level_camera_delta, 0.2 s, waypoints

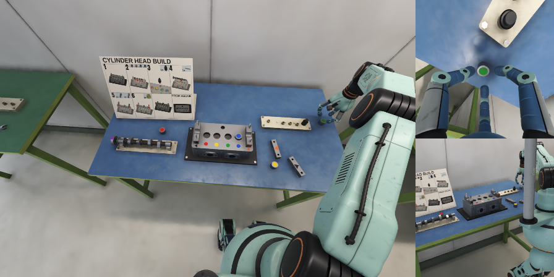R 596 672 504, 0 100 0, 1 0 100, 41, tips 0 -29 147, 25 14 147, -25 14 146. Base. Camera 736, 0 87 49, 100 0 0

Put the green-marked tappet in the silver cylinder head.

R501505500500500500499t500500500i500500500m499500500
